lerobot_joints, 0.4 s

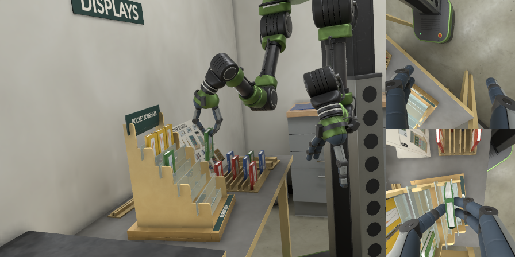R joints -46 32 89 -45 -106 -126, 522 111 291, 1 -11 -99, -87 49 -6, 9, tips 0 -14 145, 12 12 146, -12 12 146. L joints 49 -6 129 -16 -103 -145, 281 463 206, 0 -26 -97, -1 97 -26, 126, tips 0 75 145, 12 -74 147, -12 -74 147. Torso joints 662. Base. Camera 793 1304 504, -18 -97 -16, -97 20 -11
{"right_j1.pos": -45.9, "right_j2.pos": 31.7, "right_j3.pos": 89.5, "right_j4.pos": -45.3, "right_j5.pos": -106.4, "right_j6.pos": -125.8, "right_grip.pos": 7, "right_thumb_x.pos": 0.0, "right_thumb_y.pos": -14.4, "right_thumb_z.pos": 144.6, "right_index_x.pos": 11.5, "right_index_y.pos": 12.1, "right_index_z.pos": 146.0, "right_middle_x.pos": -11.5, "right_middle_y.pos": 12.0, "right_middle_z.pos": 146.2, "left_j1.pos": 49.2, "left_j2.pos": -6.3, "left_j3.pos": 129.1, "left_j4.pos": -16.4, "left_j5.pos": -102.9, "left_j6.pos": -145.3, "left_grip.pos": 100, "left_thumb_x.pos": 0.0, "left_thumb_y.pos": 75.2, "left_thumb_z.pos": 145.4, "left_index_x.pos": 11.5, "left_index_y.pos": -74.1, "left_index_z.pos": 146.5, "left_middle_x.pos": -11.5, "left_middle_y.pos": -74.1, "left_middle_z.pos": 146.5, "t1.pos": 661.9, "forward.pos": 0.0, "left.pos": 0.0, "turn_left.pos": 0.0}

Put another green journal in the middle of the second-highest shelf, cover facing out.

{"right_j1.pos": -46.8, "right_j2.pos": 46.3, "right_j3.pos": 65.6, "right_j4.pos": -50.4, "right_j5.pos": -95.1, "right_j6.pos": -119.9, "right_grip.pos": 0, "right_thumb_x.pos": 0.0, "right_thumb_y.pos": -5.1, "right_thumb_z.pos": 140.6, "right_index_x.pos": 11.5, "right_index_y.pos": 5.1, "right_index_z.pos": 143.2, "right_middle_x.pos": -11.5, "right_middle_y.pos": 4.0, "right_middle_z.pos": 143.2, "left_j1.pos": 49.2, "left_j2.pos": -6.3, "left_j3.pos": 129.2, "left_j4.pos": -16.4, "left_j5.pos": -102.9, "left_j6.pos": -145.3, "left_grip.pos": 100, "left_thumb_x.pos": 0.0, "left_thumb_y.pos": 75.2, "left_thumb_z.pos": 145.4, "left_index_x.pos": 11.5, "left_index_y.pos": -74.1, "left_index_z.pos": 146.5, "left_middle_x.pos": -11.5, "left_middle_y.pos": -74.1, "left_middle_z.pos": 146.5, "t1.pos": 661.9, "forward.pos": 0.1, "left.pos": 0.1, "turn_left.pos": 0.0}
